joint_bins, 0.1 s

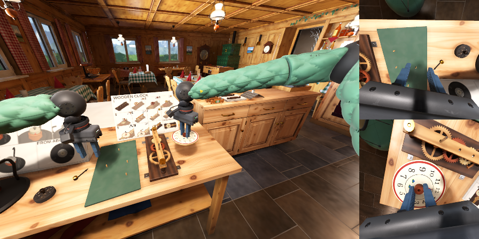R joints 122 37 -115 116 -69 75 116, 661 -89 155, 0 0 -100, 71 71 0, 22. L joints 108 68 -96 131 101 -94 -118, 562 304 150, 0 0 -100, 2 100 0, 43. Torso joints 506. Base. Camera 152 -8 496, 89 -9 -45, -10 -99 0

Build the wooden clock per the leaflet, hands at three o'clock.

128 119 130 124 131 127 139 0 128 128 128 128 128 128 128 100 128 128 128 128
